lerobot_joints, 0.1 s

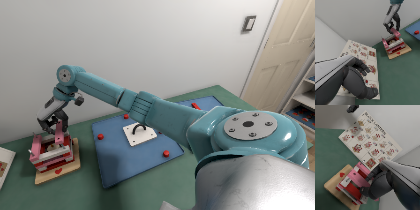R joints 69 26 -35 58 72 -79 -44, 639 -222 142, 0 2 -100, 53 85 2, 8, tips 16 31 124, 15 63 125, 7 45 63. L joints 74 24 -57 119 42 -106 61, 483 69 225, 0 0 -100, -99 16 0, 50, tips 15 -14 124, 21 -79 125, 4 -79 125. Torso joints 291. Base. Head -59 37. Camera 119 -74 560, 41 -68 -60, -86 -52 0
{"right_j1.pos": 69.3, "right_j2.pos": 26.4, "right_j3.pos": -35.1, "right_j4.pos": 58.3, "right_j5.pos": 71.7, "right_j6.pos": -79.1, "right_j7.pos": -44.1, "right_grip.pos": 8, "right_thumb_x.pos": 15.7, "right_thumb_y.pos": 31.2, "right_thumb_z.pos": 123.8, "right_index_x.pos": 15.5, "right_index_y.pos": 62.6, "right_index_z.pos": 125.4, "right_middle_x.pos": 6.9, "right_middle_y.pos": 45.0, "right_middle_z.pos": 62.8, "left_j1.pos": 73.6, "left_j2.pos": 23.8, "left_j3.pos": -56.7, "left_j4.pos": 119.0, "left_j5.pos": 42.1, "left_j6.pos": -106.4, "left_j7.pos": 61.4, "left_grip.pos": 52, "left_thumb_x.pos": 15.0, "left_thumb_y.pos": -14.2, "left_thumb_z.pos": 124.0, "left_index_x.pos": 20.9, "left_index_y.pos": -79.5, "left_index_z.pos": 125.1, "left_middle_x.pos": 3.7, "left_middle_y.pos": -79.4, "left_middle_z.pos": 125.5, "t1.pos": 290.8, "forward.pos": 0.0, "left.pos": 0.0, "turn_left.pos": 0.0, "pan.pos": -58.9, "tilt.pos": 37.2}

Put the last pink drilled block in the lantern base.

{"right_j1.pos": 68.9, "right_j2.pos": 26.3, "right_j3.pos": -35.1, "right_j4.pos": 58.1, "right_j5.pos": 71.7, "right_j6.pos": -78.7, "right_j7.pos": -44.5, "right_grip.pos": 0, "right_thumb_x.pos": 17.2, "right_thumb_y.pos": 45.6, "right_thumb_z.pos": 119.1, "right_index_x.pos": 17.7, "right_index_y.pos": 48.2, "right_index_z.pos": 120.9, "right_middle_x.pos": 6.9, "right_middle_y.pos": 45.0, "right_middle_z.pos": 62.8, "left_j1.pos": 73.6, "left_j2.pos": 23.8, "left_j3.pos": -56.7, "left_j4.pos": 119.0, "left_j5.pos": 42.1, "left_j6.pos": -106.4, "left_j7.pos": 61.4, "left_grip.pos": 52, "left_thumb_x.pos": 15.2, "left_thumb_y.pos": -14.0, "left_thumb_z.pos": 124.0, "left_index_x.pos": 20.9, "left_index_y.pos": -79.7, "left_index_z.pos": 125.1, "left_middle_x.pos": 3.7, "left_middle_y.pos": -79.4, "left_middle_z.pos": 125.5, "t1.pos": 290.8, "forward.pos": 0.0, "left.pos": 0.0, "turn_left.pos": 0.0, "pan.pos": -58.8, "tilt.pos": 37.2}
